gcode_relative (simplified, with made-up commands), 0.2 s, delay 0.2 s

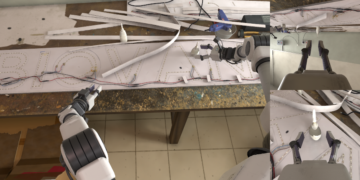R 577 -672 49, 88 17 -44, 19 -98 1, 70. L 740 -71 207, 39 -78 -49, 89 46 -2, 22. Camera 228 135 1067, 38 -32 -87, -72 -70 -5

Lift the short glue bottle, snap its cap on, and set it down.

T1 G91 G1 X-18.0 Y-2.6 Z14.5
T2 G91 G1 X-0.4 Y0.3 Z0.4
